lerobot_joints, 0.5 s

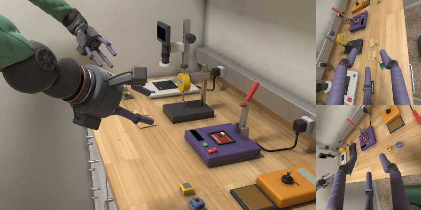R joints 7 -19 38 118 113 15 55, 517 -169 260, 76 36 -54, 20 -92 -33, 58. L joints 41 29 11 75 44 73 47, 561 410 192, 41 -75 -52, -90 -41 -12, 58. Torso joints 243. Camera 357 -754 539, 29 87 -41, 95 -32 0
{"right_j1.pos": 7.1, "right_j2.pos": -19.0, "right_j3.pos": 37.6, "right_j4.pos": 117.7, "right_j5.pos": 112.6, "right_j6.pos": 15.4, "right_j7.pos": 54.6, "right_grip.pos": 57, "left_j1.pos": 41.2, "left_j2.pos": 29.4, "left_j3.pos": 11.0, "left_j4.pos": 75.3, "left_j5.pos": 43.9, "left_j6.pos": 73.3, "left_j7.pos": 47.5, "left_grip.pos": 56, "t1.pos": 243.4}

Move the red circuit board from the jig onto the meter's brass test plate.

{"right_j1.pos": -8.1, "right_j2.pos": -14.0, "right_j3.pos": 72.0, "right_j4.pos": 72.4, "right_j5.pos": 128.9, "right_j6.pos": -9.2, "right_j7.pos": 58.8, "right_grip.pos": 57, "left_j1.pos": 38.8, "left_j2.pos": 33.1, "left_j3.pos": 15.8, "left_j4.pos": 75.0, "left_j5.pos": 34.5, "left_j6.pos": 55.1, "left_j7.pos": 31.7, "left_grip.pos": 56, "t1.pos": 243.5}
